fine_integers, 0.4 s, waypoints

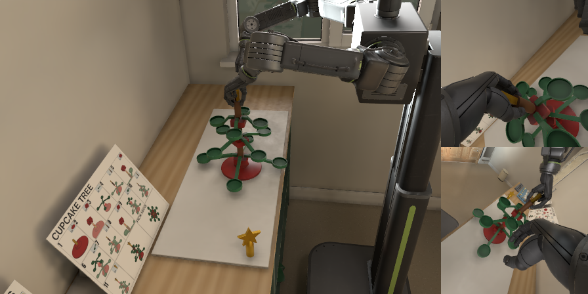R 504 -219 294, 4 3 -100, 4 100 3, 27, tips 12 19 104, 20 59 105, 5 59 105, -8 34 56, -18 32 50. L 509 -1 306, -2 0 -100, -99 11 2, 17, tips 13 -21 105, 20 -51 106, 5 -50 106, -9 -36 47, -18 -35 43. Base. Camera 249 1221 991, 22 -79 -57, -97 -21 -8
50401,-21946,29416,577,31050,472,2739,1235,1919,10406,1995,5939,10528,545,5895,10527,-812,3382,5560,-1789,3241,4954,50931,-62,30645,20860,-23243,-237,1681,1287,-2119,10453,2018,-5132,10581,501,-4987,10563,-878,-3558,4680,-1825,-3483,4250,0,0,0

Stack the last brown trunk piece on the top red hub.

50414,-21931,29410,577,31051,475,2758,1232,1853,10412,2000,5993,10531,543,5901,10524,-812,3382,5572,-1772,3242,4959,50981,-40,29276,21214,-22927,-394,177,1387,-3719,10053,1882,-4363,10344,501,-3988,10063,-897,-3578,4652,-1790,-3481,4248,6,-1,1
